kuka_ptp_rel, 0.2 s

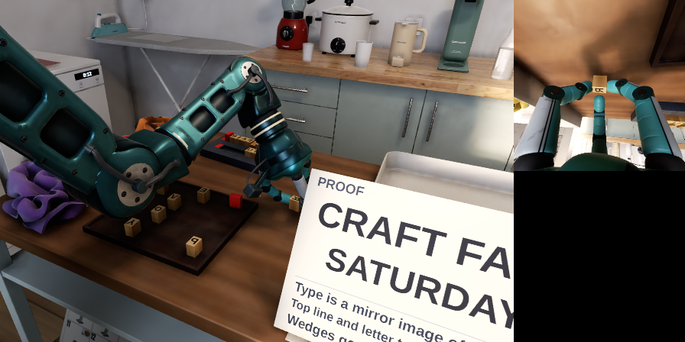R joints 8 28 82 -42 -105 -63, 577 -157 32, 40 -17 -90, 60 79 12, 19, tips 0 -20 152, 18 10 152, -12 7 150. Torso joints 689. Base. Camera 1 -355 406, 79 39 -47, 45 -89 2

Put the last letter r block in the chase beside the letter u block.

PTP_REL {A1 0.00, A2 0.76, A3 2.30, A4 -0.61, A5 -2.29, A6 -2.13}
GRIP(4.4)
